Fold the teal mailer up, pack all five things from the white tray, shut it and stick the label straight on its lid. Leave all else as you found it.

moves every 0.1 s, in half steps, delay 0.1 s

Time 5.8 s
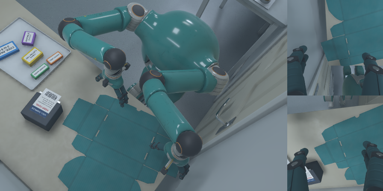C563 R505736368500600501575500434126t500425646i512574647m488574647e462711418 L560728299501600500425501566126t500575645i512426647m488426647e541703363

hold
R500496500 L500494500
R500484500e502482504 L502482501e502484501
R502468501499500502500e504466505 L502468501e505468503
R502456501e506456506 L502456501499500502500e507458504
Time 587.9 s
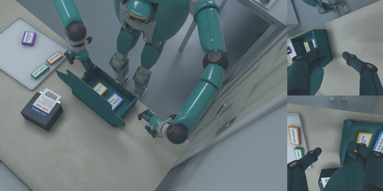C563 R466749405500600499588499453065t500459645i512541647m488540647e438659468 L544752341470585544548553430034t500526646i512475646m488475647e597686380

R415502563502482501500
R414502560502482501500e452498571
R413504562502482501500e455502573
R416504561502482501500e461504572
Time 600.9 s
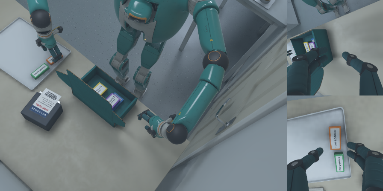C563 R435766422500600501575500434055t500463645i512535647m488535647e424666484 L543752341470585544548553430034t500526646i512475646m488475647e597686380

R498526499t500506499i500495499m500495499e501512491
R500518500t500503500i500498500m500497500e500508496
R499522502500502500500t500507499i500494499m500494499e499510495
R498516499t500499501i500500501m500500501
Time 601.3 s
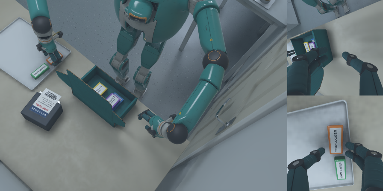C563 R434771422500600500575500434046t500468645i512531646m488531646e424669482 L544752341470585544548553430034t500526646i512475646m488475647e597686380

R500516500t500499501
hold
R502504501
hold
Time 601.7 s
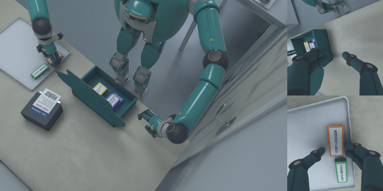C563 R434773422500600500575500433046t500467646i512529646m488532647e423670482 L544752341470585544548553430034t500526646i512475646m488475647e597686380

hold
Rt500504500i500497501m500495500
Rt500505500i500496501m500494500
Rt500505500i500495500
Rt500505500i500494500m500494500
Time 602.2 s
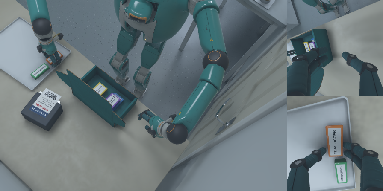C563 R434773422500600500575500434038t500471646i512526647m488527647e423670482 L544752341470585544548553430034t500526646i512475646m488475647e597687380

Rt500505500i500494500m500494500
Rt500505500i500498500m500494500
Rt500501499m500499499
Rt500510497i500492498m500493498
Rt500519493i500485495m500486495
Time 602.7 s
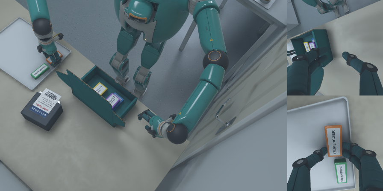C563 R434773422500600500575500434034t500473646i512524647m488524647e424670482 L544752341470585544548553430034t500526646i512475646m488475647e597686380

Rt500525490i500480492m500481493
Ri500480493
hold
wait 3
R501490498
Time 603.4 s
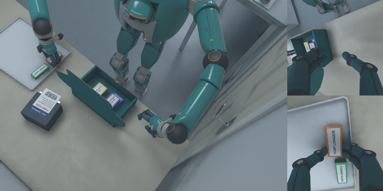C563 R434773422500600500575500434030t500475645i512522647m488523646e424670482 L544752341470585544548553430034t500526646i512475646m488475647e597686380

R501474498
R500442500
R501416498e503458525
R511408493e510454518
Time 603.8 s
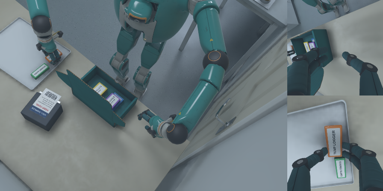C563 R434764422500600500575500433030t500475645i512522647m488523646e424664485 L544752341470585544548553430034t500526646i512475646m488475647e597686380

R524420484501498498500e516460505
R548450464501496498500
R570478447500494500500
R581494440500494500500
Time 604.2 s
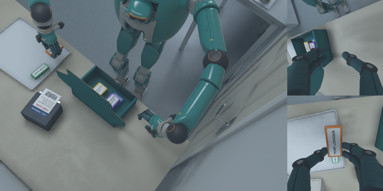C563 R442750417500600500576500435030t500475645i512522647m488523646e429659481 L544752341470585544548553430034t500526646i512475646m488475647e597687380

R582496438500494500500e546502432
R583500441500494500500e553502432
R581500440500496500500e554508435
R582502438e557514434
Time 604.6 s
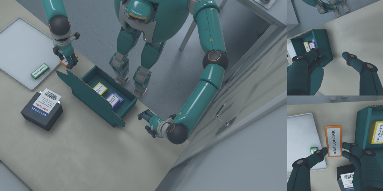C563 R460749403500600500579500439030t500475645i512522647m488523646e440660466 L544752341470585544548553430034t500526646i512475646m488475647e597686380

R580504434498498499500e559518438
R580502434e564522441
R579502436e569526444
R578504437500500500500e576532445
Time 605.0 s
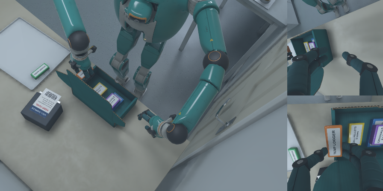C563 R478750389500600500580500440030t500475645i512522647m488523646e455665452 L544752341470585544548553430034t500526646i512475646m488475647e597686380

R579506436e581538448
R580504434e587542453
R578506437e593550459
R566514446
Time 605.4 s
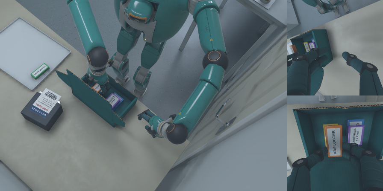C563 R496751375500600501580500440030t500475645i512522647m488523646e474675441 L544752341470585544548553430034t500526646i512475646m488475647e597687380

R549524457
R526542476
R509554489
R500544496
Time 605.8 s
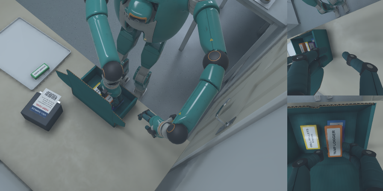C563 R505758367500600501580500440030t500475645i512522647m488523646e486687438 L544752341470585544548553430034t500526646i512475646m488475647e597687380

R498526499
R500512500
hold
hold
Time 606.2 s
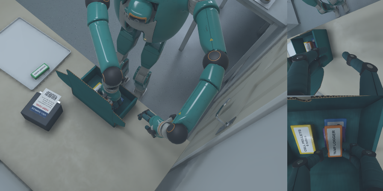C563 R505763367500600500580500440030t500475645i512522647m488523646e486690438 L544752341470585544548553430034t500526646i512475646m488475647e597686380

Rt500518494i500485495m500486496
Rt500506499i500495499m500495499
Rt500499500i500501500m500501500
Rt500498500i500502500m500502500
Rt500497500i500503500m500503500
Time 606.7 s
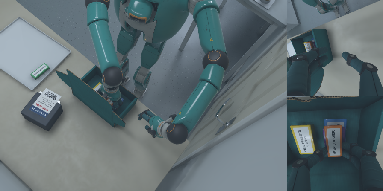C563 R505763367500600500580500440035t500473645i512524647m488524647e486689438 L544752341470585544548553430034t500526646i512475646m488475647e597687380

Rt500497500i500504500m500504500
Rt500493500i500510500m500507500
Rt500495500i500510500m500507500
Ri500509500
Ri500502500
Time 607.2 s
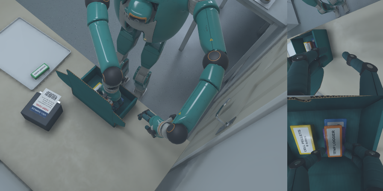C563 R505763367500600500580500440048t500467645i512532647m488531647e486690438 L544752341470585544548553430034t500526646i512475646m488475647e597687380

Ri500499500
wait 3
R500498500
R500486500
R497472501
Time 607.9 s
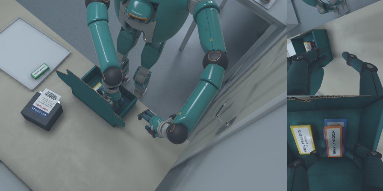C563 R505763367500600500580500440049t500467645i512533647m488532647e486689438 L544752341470585544548553430034t500526646i512475646m488475647e597687380

R494454506
R486442512e470442510
R464456532
R444480553
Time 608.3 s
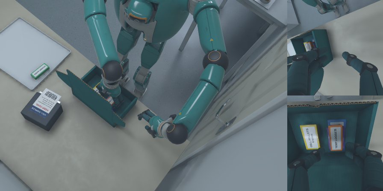C563 R503753369500600500580500440049t500467645i512533647m488532647e478677440 L544752341470585544548553430034t500526646i512475646m488475647e597686380

R433492564
R428494568e413446547
R428496571
R428496571
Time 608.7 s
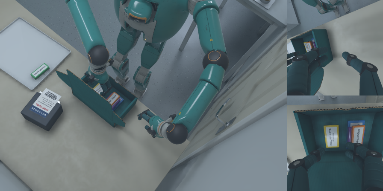C563 R487751383500600499580500439049t500467645i512533647m488532647e458666450 L543752341470585544548553430034t500526646i512475646m488475647e597686380

R427500570e429470555
R428496568e437470557
R427494570e438474563
R426496567e442482565
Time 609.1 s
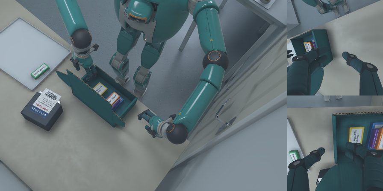C563 R471750399500600500580500440049t500467645i512533647m488532647e443659463 L544752341470585544548553430034t500526646i512475646m488475647e597686380

R417500555502502501500e447494559
R410502536e454504552
R404504512e465514535
R402506492500502500500e475522518
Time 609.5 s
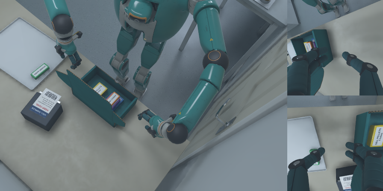C563 R453750409500600500579500439049t500467645i512533647m488532647e433660475 L544752341470585544548553430034t500526646i512475646m488475647e597686380

R401508482
R401506477
R403508478502502501500
R409508480
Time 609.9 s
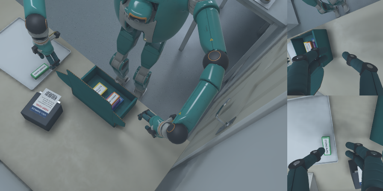C563 R431751405501600500579500438049t500467645i512533647m488532647e429667475 L544752341470585544548553430034t500526646i512475646m488475647e597687380

R446504486
R483502494
hold
hold
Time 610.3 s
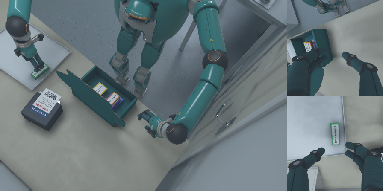C563 R421752402500600500578500438049t500467645i512533647m488532647e429671473 L544752341470585544548553430034t500526646i512475646m488475647e597686380

hold
hold
R502538501t500502500i500498500m500498500e501510494
R505574503500498500500t500508498i500494499m500494499e500528488
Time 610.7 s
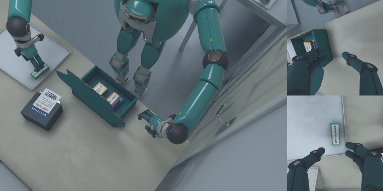C563 R421755403500600500578500438049t500467645i512533647m488532647e429671473 L544752341470585544548553430034t500526646i512475646m488475647e597686380

R505578503500496500500t500503500i500498500m500498500
R501554498t500509498i500493499m500493499
R500536500t500497501i500501500m500501500
R500522500
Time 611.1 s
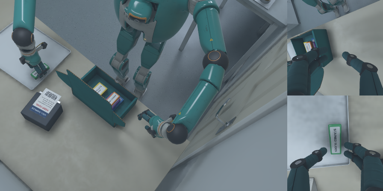C563 R422768403500600500579500439036t500474644i512527646m488527646e428678470 L544752341470585544548553430034t500526646i512475646m488475647e597686380

R500516500t500495501
R500518500
R500516500
R500514500
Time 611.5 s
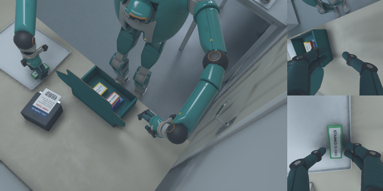C563 R422772403500600500579500439044t500469645i512530646m488530646e428681470 L544752341470585544548553430034t500526646i512475646m488475647e597687380

R500510500
hold
Ri500501501
Ri500502501
Rt500504500i500498501m500497500
Rt500505500i500496500m500496500
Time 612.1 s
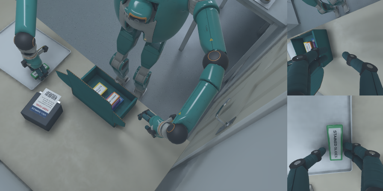C563 R422773403500600500579500439042t500470645i512528646m488529646e428681470 L544752341470585544548553430034t500526646i512475646m488475647e597687380

hold
Rt500505500i500496500m500496500
Rt500505500i500496500m500496500
hold
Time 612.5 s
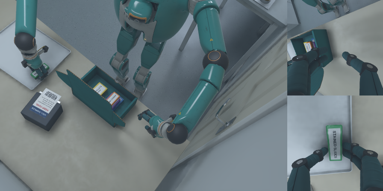C563 R422773403500600500579500439031t500476645i512523646m488525646e428681470 L544752341470585544548553430034t500526646i512475646m488475647e597687380

Rt500499500i500501500m500496500
Rt500499500m500496500
Rt500505499i500497500m500498500
Rt500515495i500490497m500493498
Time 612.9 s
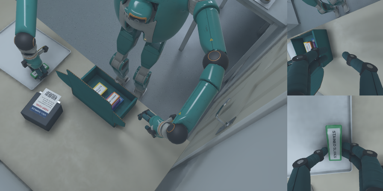C563 R422773403500600500579500439031t500475646i512524646m488522646e428681470 L544752341470585544548553430034t500526646i512475646m488475647e597686380

Rt500524491i500483495m500487495
Rt500524490i500482494m500483494
Ri500481494m500482494
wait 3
R500498500
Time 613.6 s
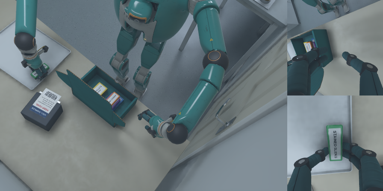C563 R422773403500600500579500439026t500479645i512522646m488522646e428681470 L544752341470585544548553430034t500526646i512475646m488475647e597686380

R500488500
R500474500
R500444500e502464508
R503416499e503448514
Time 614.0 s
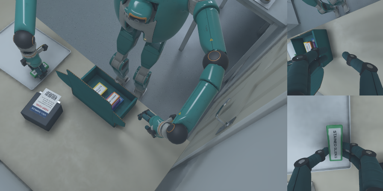C563 R422767403500600500579500439026t500479645i512522646m488522646e428677471 L544752341470585544548553430034t500526646i512475646m488475647e597687380

R514406499e504446516
R531418503e506452513
R561448504e512456507
R588478505e514466499
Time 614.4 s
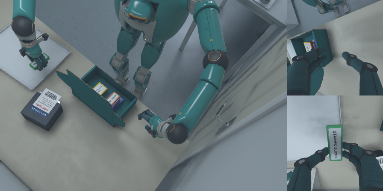C563 R429750403500600500579500439026t500479645i512522646m488522646e430666474 L544752341470585544548553430034t500526646i512475646m488475647e597686380

R602496506e519472493
R604498502500498500500e524474484
R604498498e531478477
R601502489e535490465
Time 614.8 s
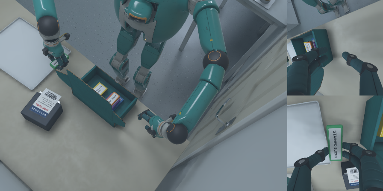C563 R452749404499600500580501440026t500479645i512522646m488522646e435661470 L544752341470585544548553430034t500526646i512475646m488475647e597687380

R595500467e545498453
R588506448e554512442
R582504438499500497500e561518439
R580504434e565524439
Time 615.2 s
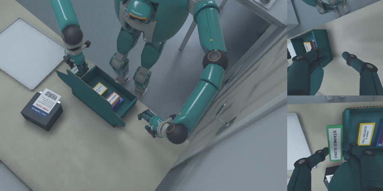C563 R472750394500600500580500439026t500479645i512522646m488522646e447662459 L544752341470585544548553430034t500526646i512475646m488475647e597686380

R579508436e569530441
R571510441e567534447
R553526455e553536460
R533548473
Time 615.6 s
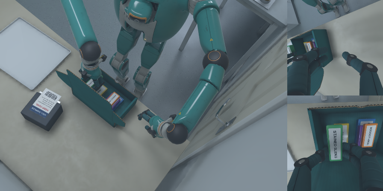C563 R487753382500600500580500440026t500479645i512522646m488522646e461669447 L544752341470585544548553430034t500526646i512475646m488475647e597686380

R513562487
R501558494
R500546500
R500528500
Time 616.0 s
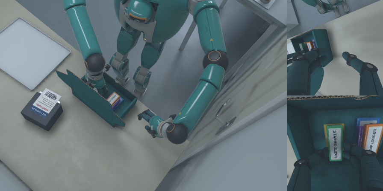C563 R489765380500600500580500440026t500479645i512522646m488522646e463678444 L544752341470585544548553430034t500526646i512475646m488475647e597686380

R500510500
hold
R499502502
Rt500521491i500481493m500482493
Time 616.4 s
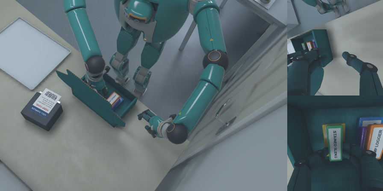C563 R489767380500600500580500440026t500479645i512522646m488522646e463679444 L544752341470585544548553430034t500526646i512475646m488475647e597686380

Rt500516494i500485495m500486495 Lt500497500i500503501m500503500
Rt500506499i500495499m500495499 Lt500494498i500502499m500504499
Rt500499500i500501500m500501500 Lt500498499i500502500m500503500
Rt500498500i500502500m500502500 Li500502500
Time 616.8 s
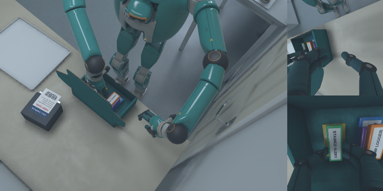C563 R489767380500600500580500440028t500478645i512523647m488523646e463679444 L544752341470585544548553430027t500522645i512477646m488478646e597687380

R500502500t500497500i500503500m500503500
Rt500496500i500504500m500504500
Rt500492500i500507500m500507500
Ri500508500m500507500
